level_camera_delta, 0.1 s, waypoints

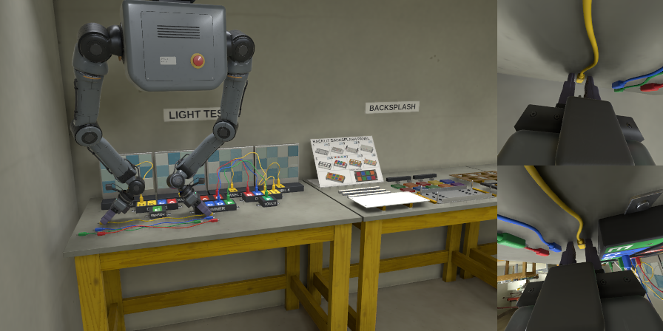R -199 576 1634, 64 75 13, -19 0 98, 22. L -644 576 1549, -69 71 -14, 20 0 -98, 22. Base. Camera 595, 0 21 98, 100 2 0

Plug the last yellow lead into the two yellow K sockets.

R500500500499500500478 L500500500500500500478 B500500500
